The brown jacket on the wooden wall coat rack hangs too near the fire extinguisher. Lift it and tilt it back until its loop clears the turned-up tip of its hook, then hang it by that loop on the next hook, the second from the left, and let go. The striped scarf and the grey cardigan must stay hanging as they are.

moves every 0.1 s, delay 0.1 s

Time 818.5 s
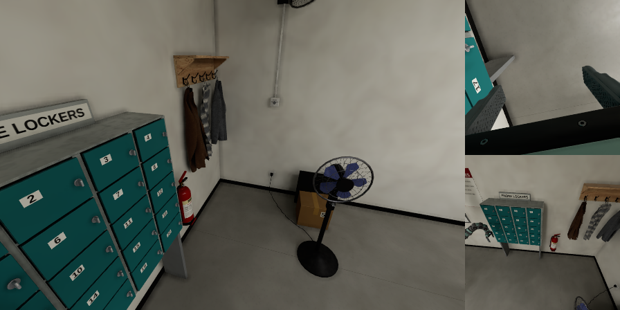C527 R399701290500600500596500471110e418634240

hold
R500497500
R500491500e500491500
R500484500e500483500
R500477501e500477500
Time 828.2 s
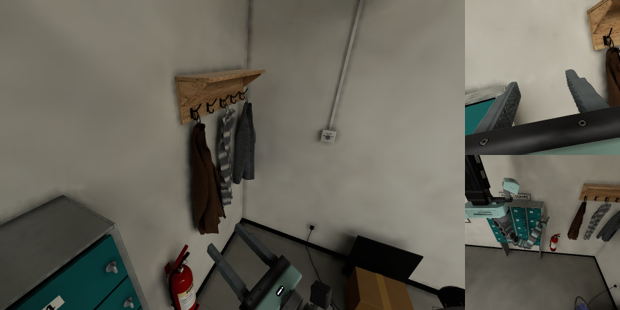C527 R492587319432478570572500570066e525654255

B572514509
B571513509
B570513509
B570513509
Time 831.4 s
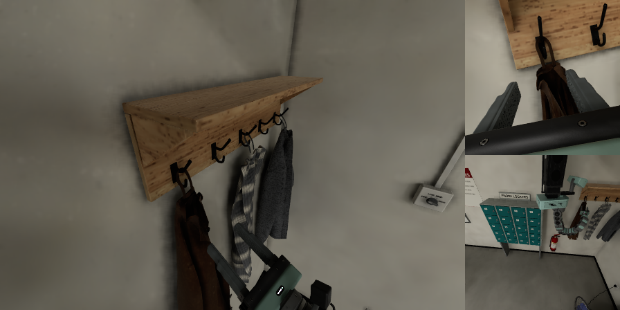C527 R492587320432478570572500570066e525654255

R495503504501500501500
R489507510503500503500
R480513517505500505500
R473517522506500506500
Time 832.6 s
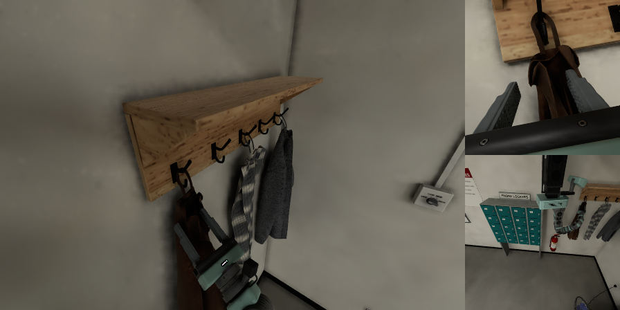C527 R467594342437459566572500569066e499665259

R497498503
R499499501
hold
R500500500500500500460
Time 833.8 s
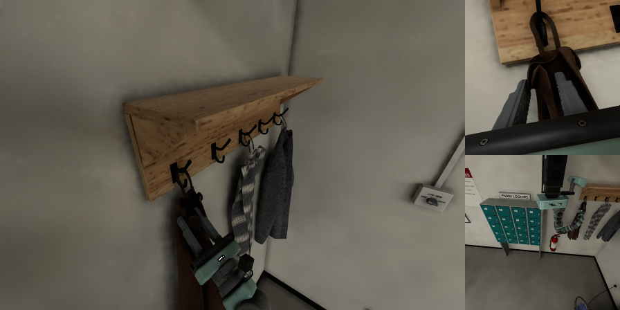C527 R467594343437459566572500569036e499665260

hold
hold
hold
R501500499498500497500
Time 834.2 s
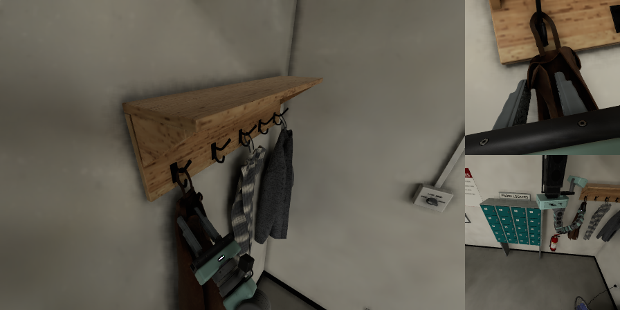C527 R467594343437459566572500569036e499665260

R504499497496500495500
R508497494494500491500
R512496492492500488500e534479508
R514494490491500486500
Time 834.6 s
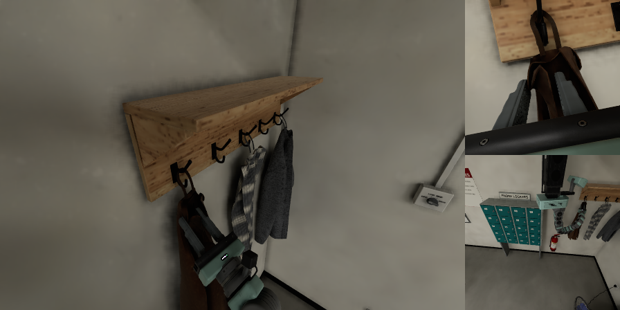C527 R469593341433472569572498570036e508659262

R515493490491500486500
R514492490491500486500
R514492491491500486500e539460514
R514491490491500486500e545457512
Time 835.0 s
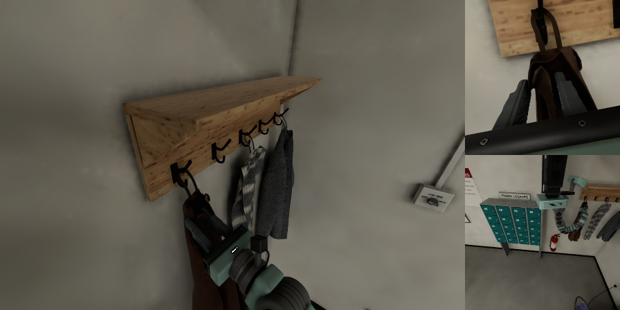C527 R474590337429496571571493570036e522645268

R513490491492500486500e544455510
R510491493494500489500e535462507
R507492494496500493500e525472504
R503493496e515483502
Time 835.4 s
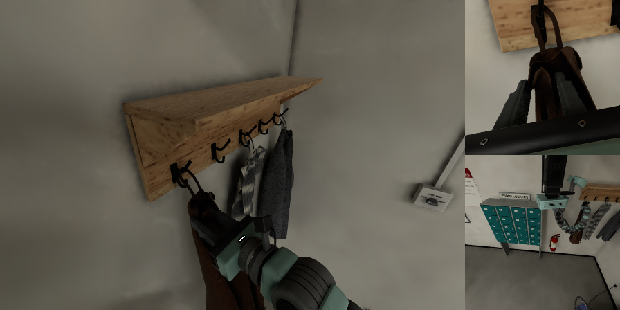C527 R478587334430514570569490572036e536630271

R501492497e511490500
R500490498e510489499
R501487497
R504483496
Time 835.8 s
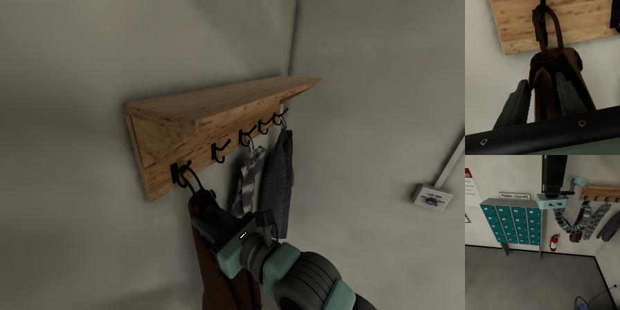C527 R478584333430515570569490571036e540626271

R508478494
R513476491
R518479489501500498500e535476488
R524485491
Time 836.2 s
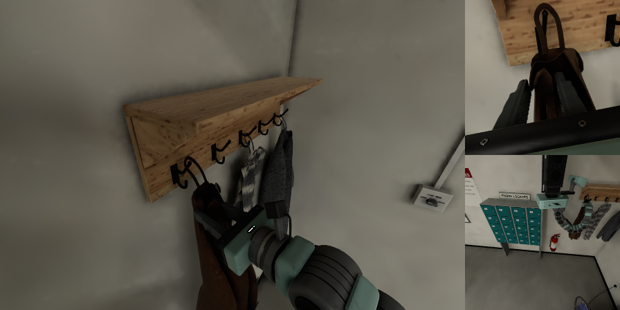C527 R483575329430515570569490572035e548617270

R529490496
R529493506
R530497519
R529498529501501500500
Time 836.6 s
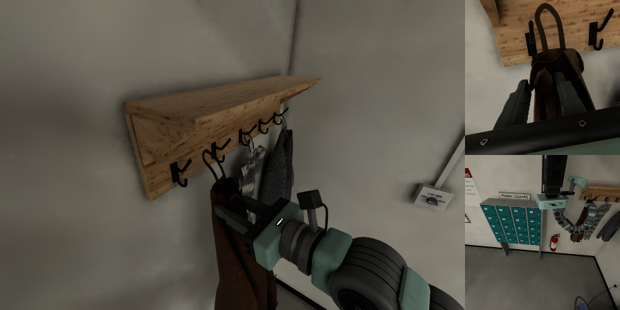C527 R496572332429515569568489572035e557613268

R527498533
R526498536
R525498537
R521498536
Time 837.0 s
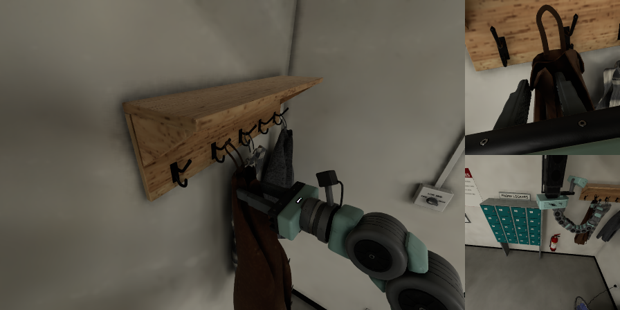C527 R507572346429514569568489572035e560612273

R518499533
R513498525
R508498517
R503499509
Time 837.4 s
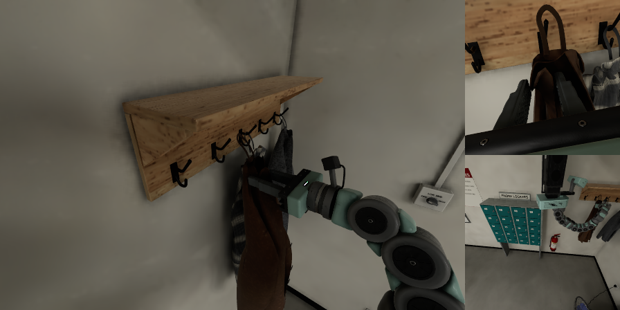C527 R513572357430514570569489572035e560609278

hold
hold
hold
hold
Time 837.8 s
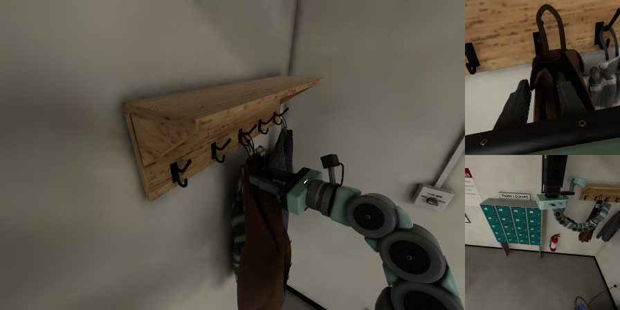C527 R513572358430515570569489571035e560609278

R494499503
R489500505
R483501508
R481503510
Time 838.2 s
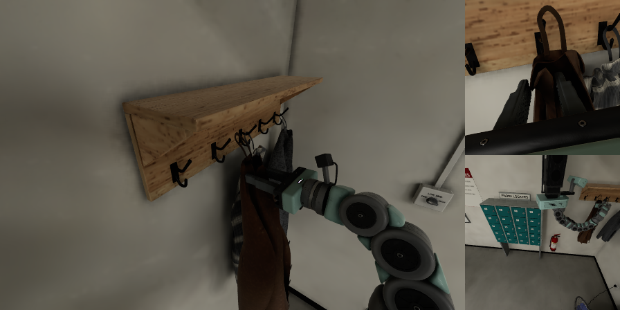C527 R509573360430515570569489571035e557609280

R481507511
R484511510
R488514508
R492514506
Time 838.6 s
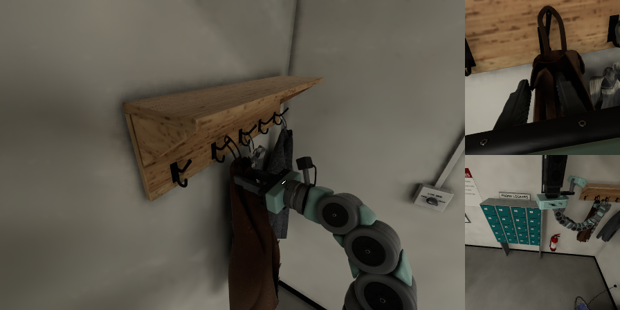C527 R502578364430514570569489571035e551614283

R494513504
R495512504
R495510504
R495509504
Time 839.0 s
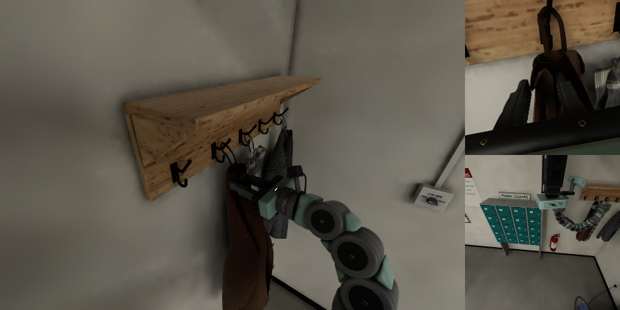C527 R499584365430514570569489571035e548619284

R493507503501500501500
R491507502503500503500
R490507503506500506500
R491509506509499510500
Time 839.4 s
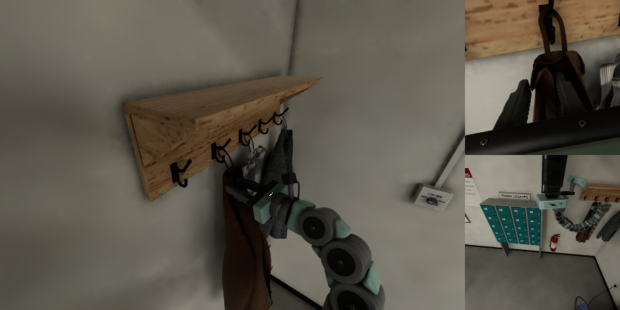C527 R496587367430508571570489570035e543626283

R491511508510499512500e482538495
R491510509511499512500
R491509510512499512500
R492508510512499511500
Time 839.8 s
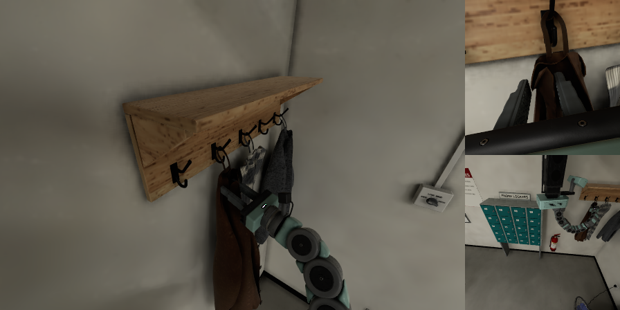C527 R492590370430482569571490569035e533642281

R494507509510499510500
R495507508507499508500
R498505504503500504500
hold
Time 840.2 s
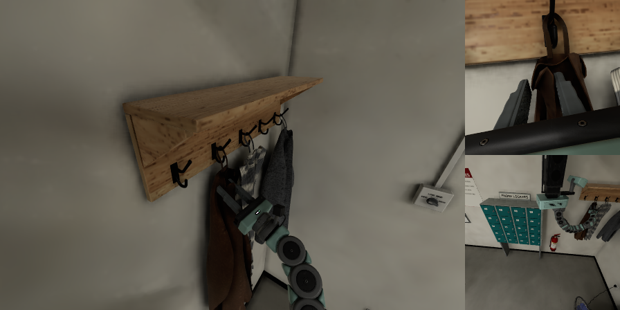C527 R489592374432466565571489569034e526649282

hold
R500499500500500500500
hold
hold
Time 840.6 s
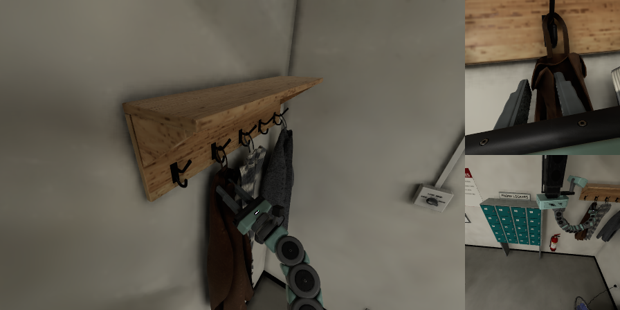C527 R489592374432466565571489569034e526649283

hold
hold
hold
hold
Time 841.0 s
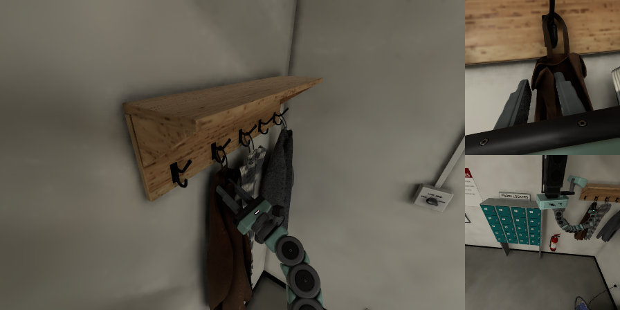C527 R489592374432466565571489569034e526649283

hold
R500499500500500499531
R500500500500500500500
hold
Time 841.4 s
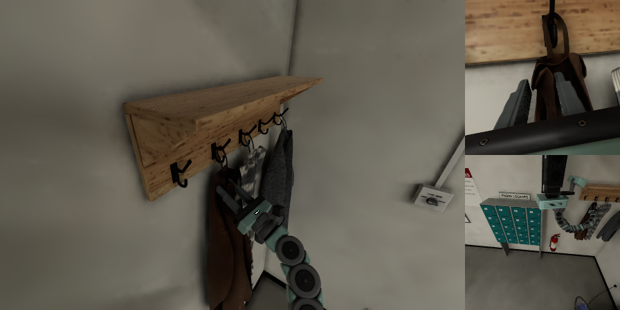C527 R489592373432467565571489569034e526649283

hold
hold
hold
hold
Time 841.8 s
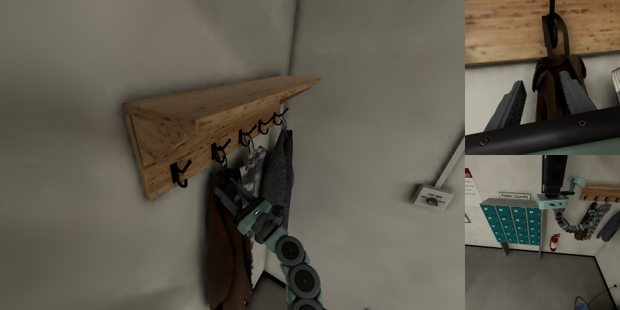C527 R489592373432466565571489569058e526649283

hold
hold
R503502497
R509505493499500501500
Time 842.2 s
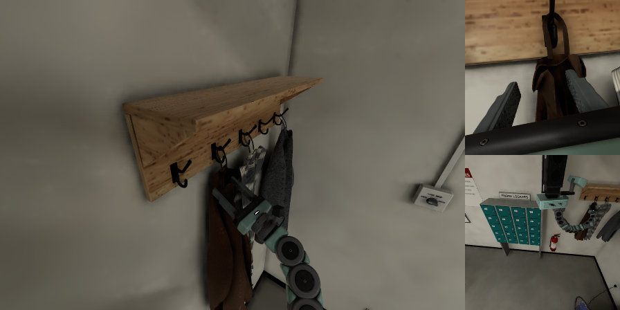C527 R489592373432466565571489569065e526650282

R517508485
R524508476500500500540
R532509469500500500540
R536510465500500500540
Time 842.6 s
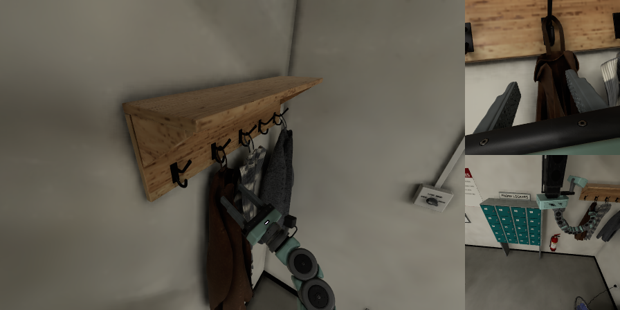C527 R499596364433467566572490569065e532654275

R537511463500500500540
R538511464501499500539
R532509470
R523506477
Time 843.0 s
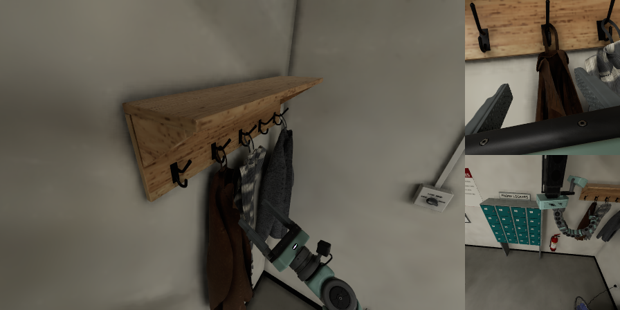C527 R514600350432467566572490569098e541658264

R513503487
R506502495500500500500
hold
hold
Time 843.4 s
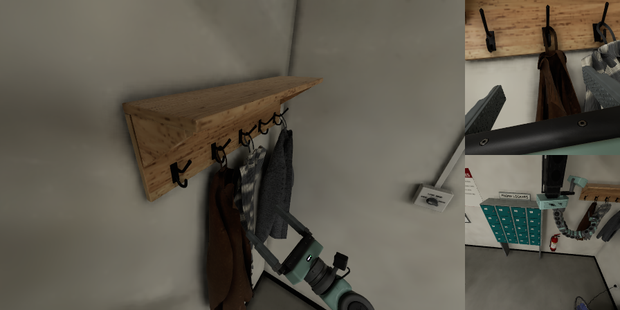C527 R518601346432466566572490569110e543659261

hold
hold
hold
hold
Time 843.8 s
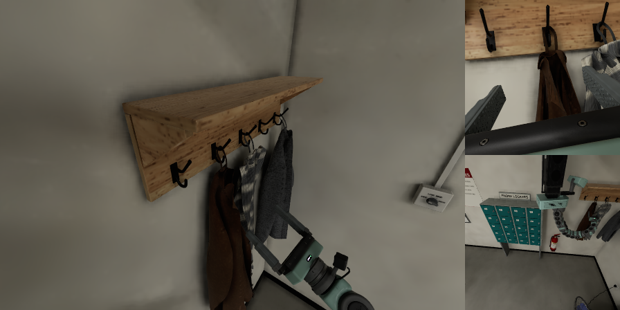C527 R518601346432466566572490569110e543659261

hold
hold
hold
hold
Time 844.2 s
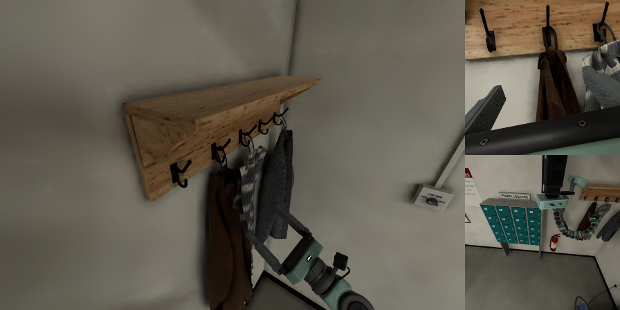C527 R518601346432466566572490569110e543659261

hold
hold
hold
hold
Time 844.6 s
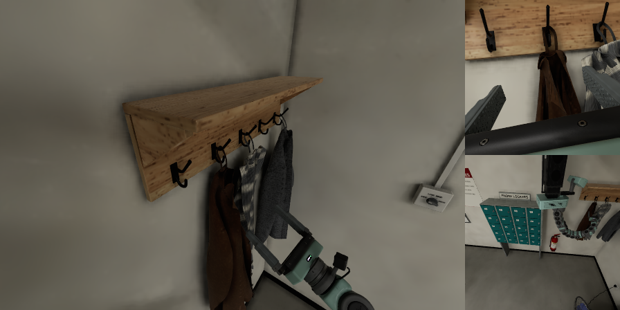C527 R518601346432466566572490569110e543659261

done
